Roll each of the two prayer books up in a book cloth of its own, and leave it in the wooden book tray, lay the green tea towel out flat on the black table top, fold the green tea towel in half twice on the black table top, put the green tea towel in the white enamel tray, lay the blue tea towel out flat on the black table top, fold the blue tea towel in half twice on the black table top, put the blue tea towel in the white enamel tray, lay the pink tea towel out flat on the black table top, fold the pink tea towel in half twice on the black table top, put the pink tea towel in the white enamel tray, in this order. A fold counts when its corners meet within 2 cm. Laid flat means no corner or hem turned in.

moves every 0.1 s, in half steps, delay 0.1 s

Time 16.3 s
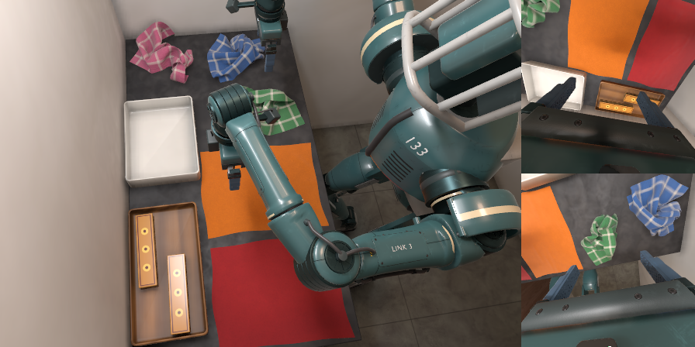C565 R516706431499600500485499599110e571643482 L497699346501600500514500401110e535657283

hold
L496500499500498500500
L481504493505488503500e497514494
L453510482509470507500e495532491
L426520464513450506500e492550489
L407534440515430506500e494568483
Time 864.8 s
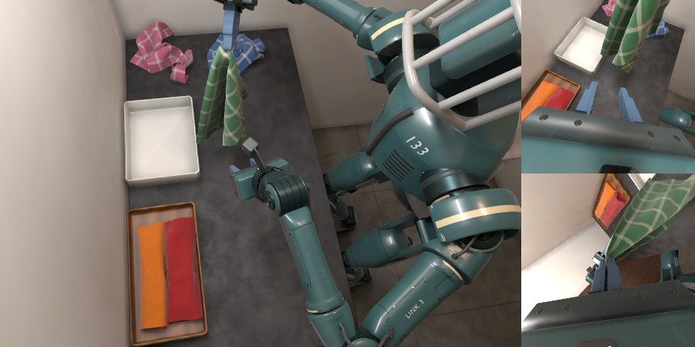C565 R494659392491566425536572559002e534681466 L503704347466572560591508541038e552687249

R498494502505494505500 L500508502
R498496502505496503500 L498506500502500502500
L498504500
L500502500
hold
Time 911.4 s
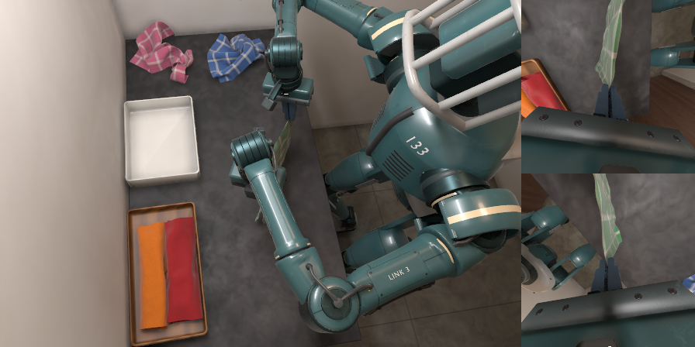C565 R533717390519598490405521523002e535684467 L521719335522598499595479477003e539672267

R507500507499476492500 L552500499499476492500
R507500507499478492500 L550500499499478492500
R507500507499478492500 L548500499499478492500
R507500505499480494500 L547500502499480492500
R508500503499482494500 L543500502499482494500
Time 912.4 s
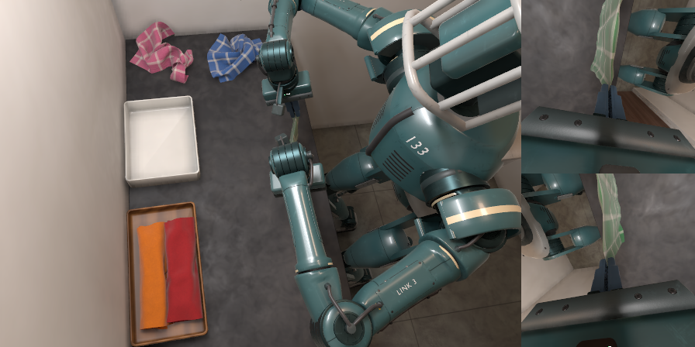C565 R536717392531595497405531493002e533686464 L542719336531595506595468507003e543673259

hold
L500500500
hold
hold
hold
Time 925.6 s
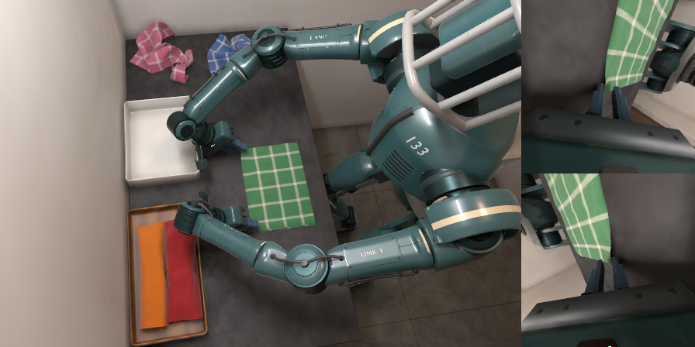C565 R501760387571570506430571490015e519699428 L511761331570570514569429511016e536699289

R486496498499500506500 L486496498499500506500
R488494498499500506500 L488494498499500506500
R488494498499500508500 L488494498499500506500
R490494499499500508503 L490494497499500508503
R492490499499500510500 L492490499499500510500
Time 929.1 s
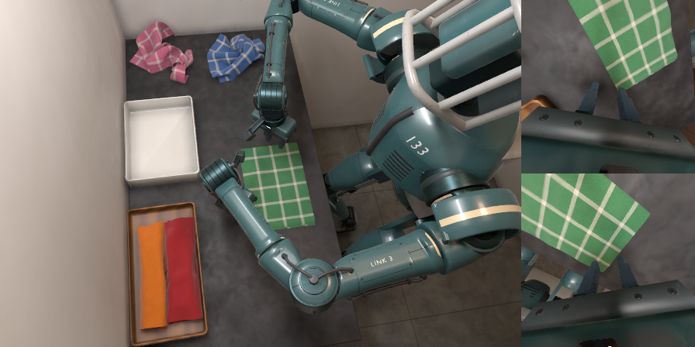C565 R527748387510599500422508562032e530684461 L504750341525597504579482442034e535685279

R521504491503524508500 L500502514505522505503
R520504487501524508500 L502504516505524507500
R522506485501522506505 L502506518503524508503
R524508483501522506500 L503508520503524506500
R521510479501524506500 L505508522505524505500
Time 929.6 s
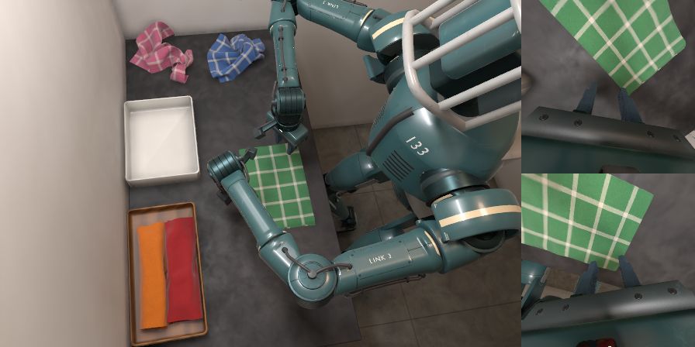C565 R533749384504600499437503578037e528686458 L505752345519598502565489425038e534686281

R521510477501524506500 L507510521505524505500
R523510475499524506500 L507512521503524506500
R522512473499522508503 L507512521503524506500
R521514473499522506500 L507510521503524504503
R519514473499522506500 L507512519503524504500
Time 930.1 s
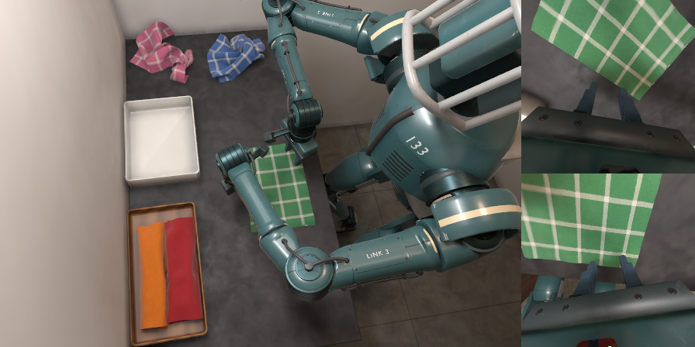C565 R539753376497600499458500591040e525692450 L507755351515599502545495411041e534687285

R519514473499520506500 L507512519503522506500
R518512471499518504500 L509512519503522504500
R517512474499518504500 L507512519503520504500
R513512476499518504500e491514465 L506512517503518504500
R513512478499516504500 L506510515503516504500
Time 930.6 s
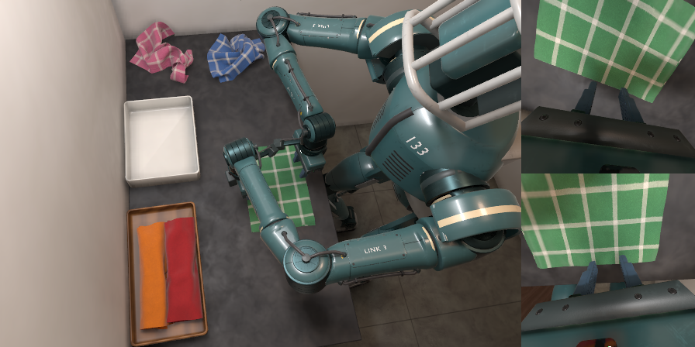C565 R543756370492600499473499596040e522697440 L508758356512599501528498404041e533688288

R513510480499514504500 L506508513500514502500
R512508482498512502500 L506508511500512502500
R508506487498508502500 L503506510500510502500
R505506491498506502500 L503504508500508502500
R503504494 L501502504
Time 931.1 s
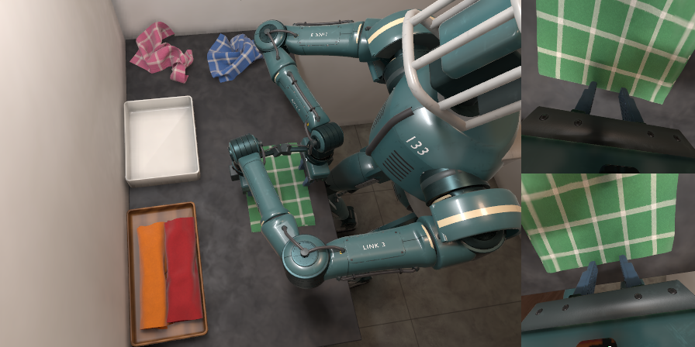C565 R546758366489599498483500598040e521701435 L510760359510600501518499402041e533689290

R502500498500502500500
hold
hold
R498502500 L500502500
R498506500 L502506500502502500500
R500508500 L502508500
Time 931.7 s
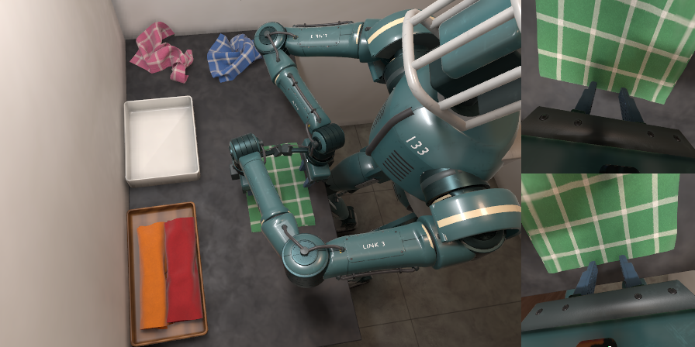C565 R546759365489599498484500599040e521702434 L510760359510600501517500401041e533690290

R500510498 L502510500
R498510498 L502510500
R498510498 L504510499
R500510500 L502510500502500500500
R500510498 L502508500
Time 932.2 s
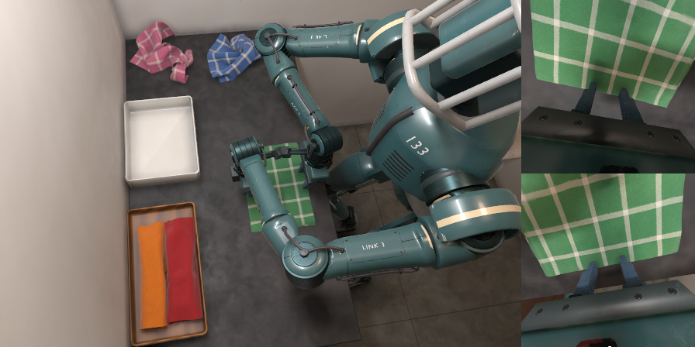C565 R546761365489599499484500599040e522703434 L510763359510600502517500401041e533691290

R498508498 L502506500
L502504500
R500502500 L500502500
hold
hold
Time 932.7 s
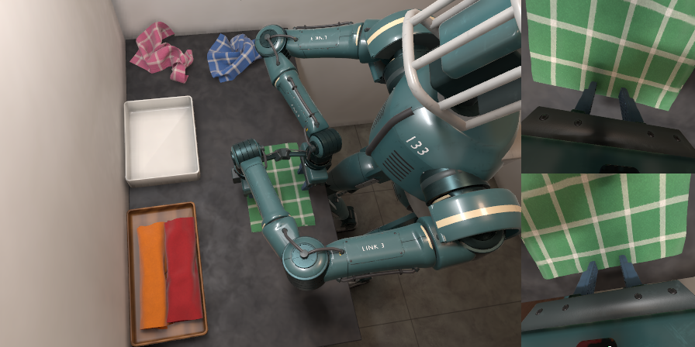C565 R546763365489599498484500599040e522703434 L511764359510599503517501401041e533692290

hold
R500500500 L500502500
R500504500 L500506500
R500506500 L500508500
R498506500 L502508502
R498506500 L502508502
R500508500 L502510500
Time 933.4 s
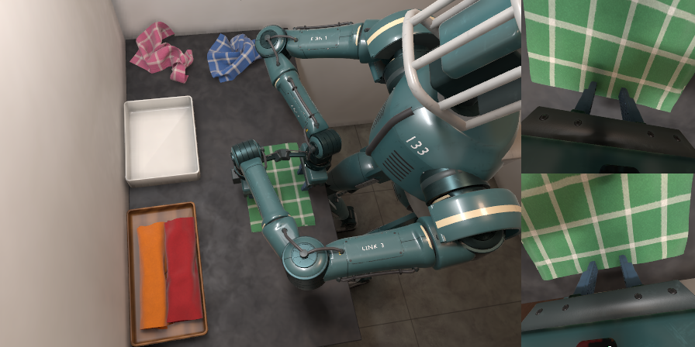C565 R545764365489599498483500599040e522704434 L511765359510600502517501401041e534692290

hold
L502508500
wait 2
R500506500502500500496 L502508500502500500496
hold
L502506500
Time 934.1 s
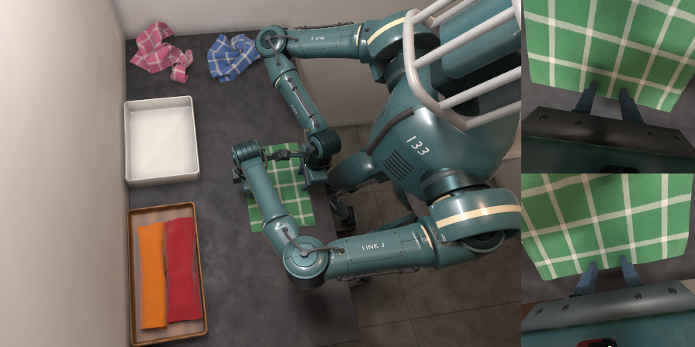C565 R545764364489599499483499599036e522704434 L511765359509600502517501401037e534692290

R498506502
R498506502500500500495 L500506500500500500494
hold
L502508500
hold
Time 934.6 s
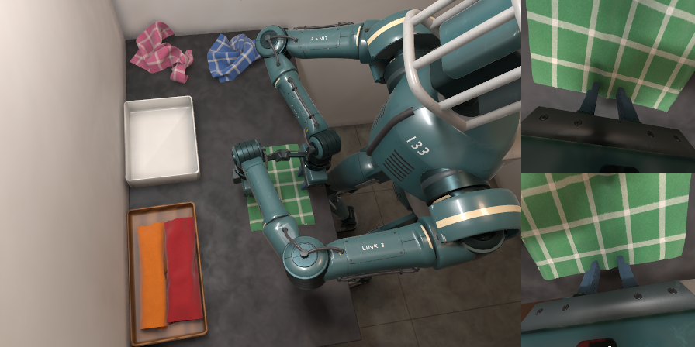C565 R545764364489599498483500599032e522704434 L511765359508600502517501401032e534692290

R500506502502500500494 L502508500502502498495
hold
hold
hold
R500506502500500500495 L500506500500498500494
L500508500
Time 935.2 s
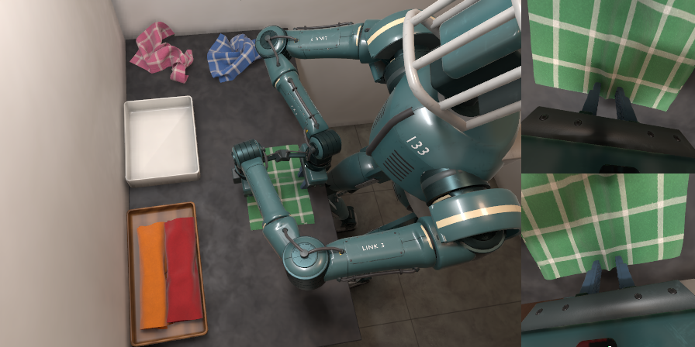C565 R545764364489599499483500599023e522704434 L511765359509600502516501401023e534692290

hold
hold
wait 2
R500508502502500498495 L502508500502502498496
hold
hold
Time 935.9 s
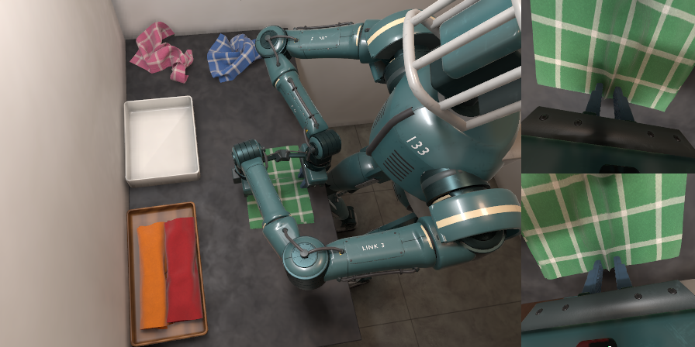C565 R545764364490599499483500599018e522704434 L511765359509600503516501401018e534692290

R498506502500500500500
R498506502500500500494 L500508500500498500495
R500508502
hold
L502510500
hold
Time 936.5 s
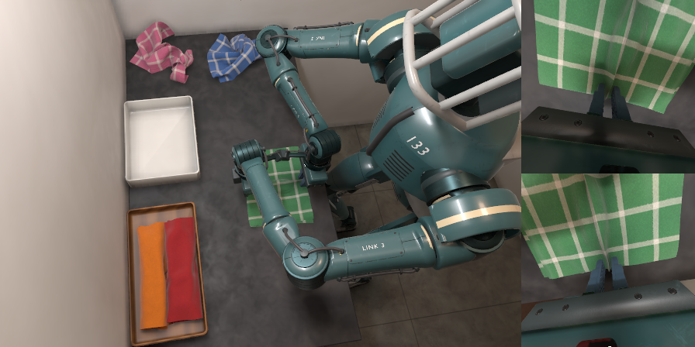C565 R545764365489599498483500599013e522704434 L511765359509600502517501401014e534692290

hold
R500508502502500500506 L502508500500502498493
R500506502 L502508500500502498493
hold
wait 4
R500508500
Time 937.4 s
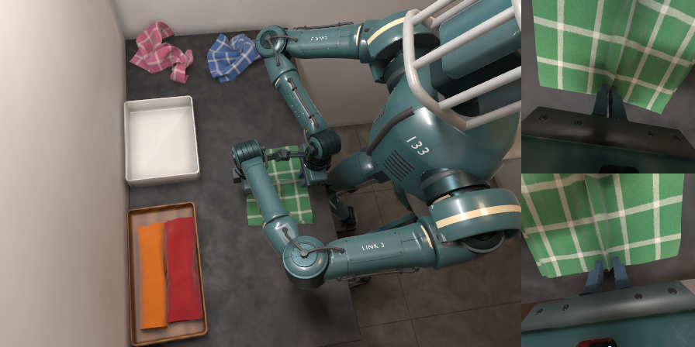C565 R545764365489599499483499599019e522704434 L511765359509600502516501401006e534692290

hold
hold
R500506502
hold
hold
hold
R500508500
hold
hold
R500506500
hold
hold
hold
hold
hold
hold
hold
R500508502
hold
R500506500
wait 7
R500508502
hold
hold
R500506500
hold
hold
hold
hold
R500508502
hold
hold
R500506500
hold
hold
hold
R500508502500500500506
hold
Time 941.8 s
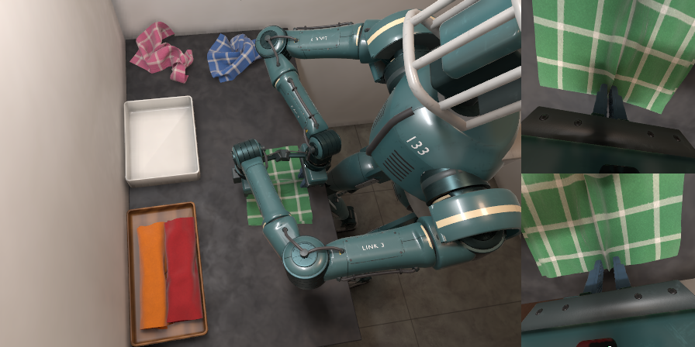C565 R545764365489599499483499599019e522704434 L511765359509600502516501401006e534692290

R500506500
R500506500
R500506500500500500507
hold
R500508500
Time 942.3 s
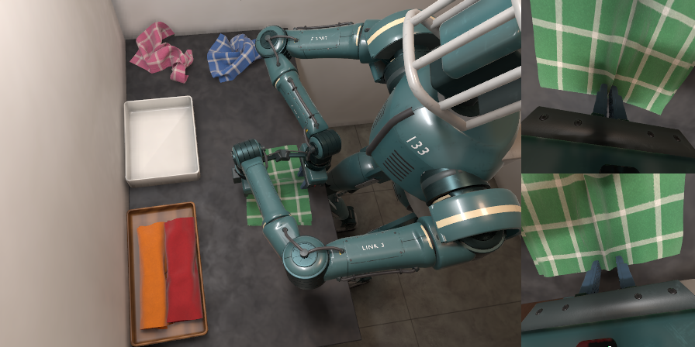C565 R545764365489599499483500599030e522704434 L511765359509600502516501401006e534692290

hold
R500506502500500498506
hold
hold
hold
R500508500502500500505
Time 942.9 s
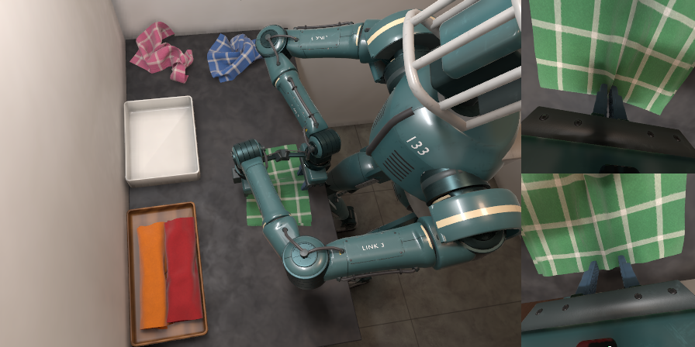C565 R545764365490599498483500599036e522704435 L511765359509600502516501401006e534692290

hold
R500506500
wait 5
R500506500500500500496
R500506498
R499508496500500500494
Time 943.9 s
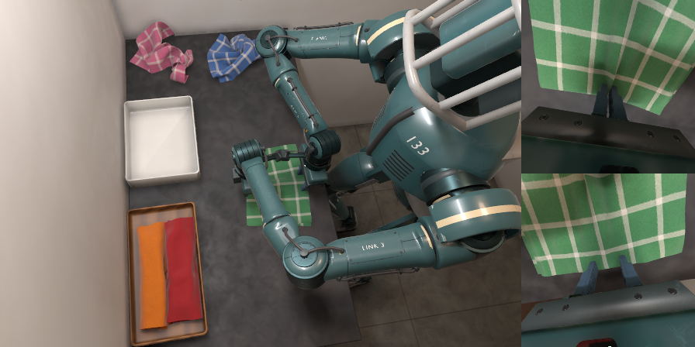C565 R545764364490599498483500599036e522704434 L511765359509600502516501401006e534692290

R501506494
R501506494500500500495
R501508494
R499506496
hold
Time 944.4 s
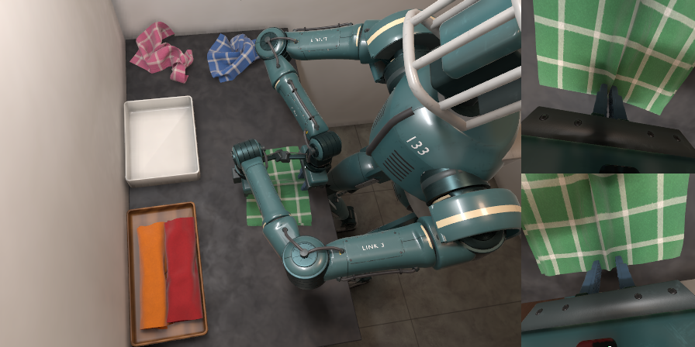C565 R546764363490599498483500599026e522705433 L511765359509600502516501401006e534692290

hold
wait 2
R500506498502500500500
hold
R500508500
hold
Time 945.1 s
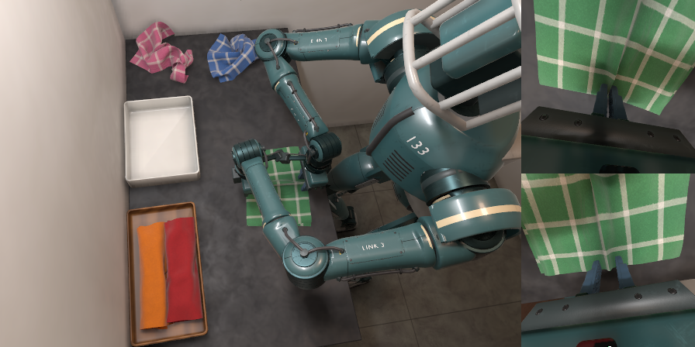C565 R546764363490599499483499598026e522705432 L511765359509600502516501401006e534692290

hold
hold
R500506500
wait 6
R500508500
hold
hold
hold
R500506500500502500496
R500506498
R499506496500500500494
R499506496
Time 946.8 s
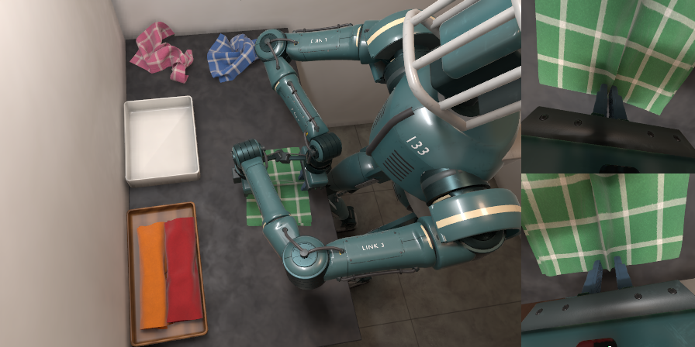C565 R546764362490599499483499599019e522705432 L511765359509600502516501401006e534692290

hold
R500508498
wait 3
R500506500498500500500
hold
hold
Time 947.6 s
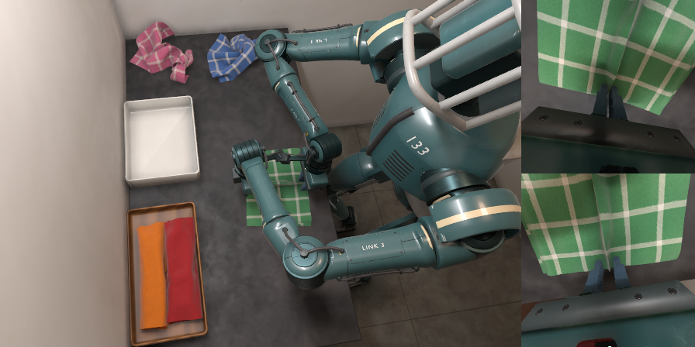C565 R546764362489599498483500599019e522705432 L511765359509600502516501401006e534692290

hold
hold
hold
R500508500498500498500
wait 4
R500506500
hold
hold
hold
